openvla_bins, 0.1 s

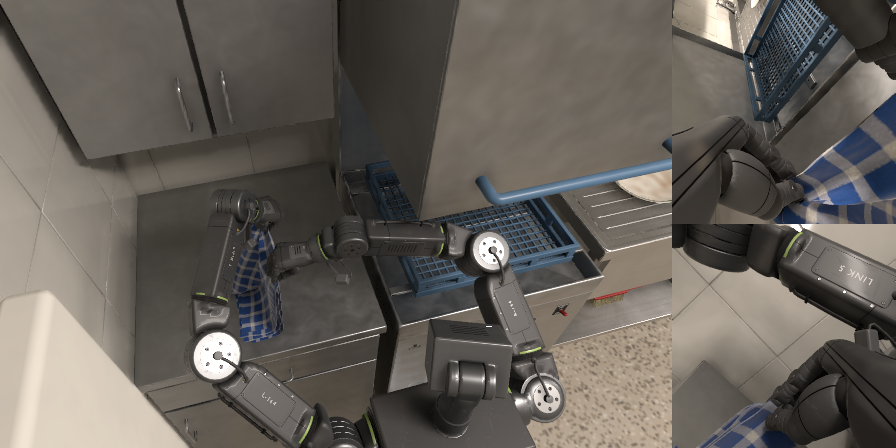R -135 119 1042, -47 55 69, -87 -16 -46, 0, tips 11 30 105, 18 42 105, 3 42 108, -11 39 103, -23 40 92. L -168 6 1140, -26 38 89, -84 36 -40, 0, tips 15 -32 104, 18 -43 106, 3 -38 106, -11 -38 102, -24 -40 92. Camera 1188, -1 -65 -76

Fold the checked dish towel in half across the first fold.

138 133 137 129 133 121 0 128 128 128 128 128 128 128 128 128 128 128 128 128 128 128 138 132 137 124 130 129 0 128 128 128 128 128 128 128 128 128 128 128 128 128 128 128
